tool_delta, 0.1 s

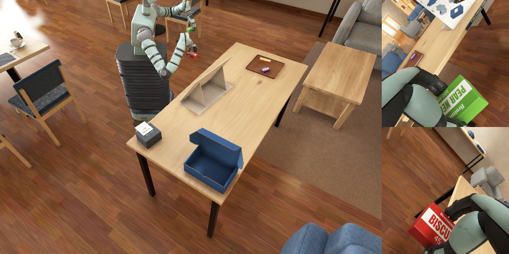R 5 1039 1670, 0 100 0, 65 0 76, 47, tips 13 7 105, 18 66 105, 3 66 105. L 3 1039 2080, 0 100 0, -64 0 77, 43, tips 13 -5 104, 18 -60 105, 3 -61 105. Base. Camera 1195, 0 76 65, 100 1 0

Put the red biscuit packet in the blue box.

R499501500500500500485t501517498i500489498m500494499 L499500500500500500485t501483499i500511497m500506498 B485494494
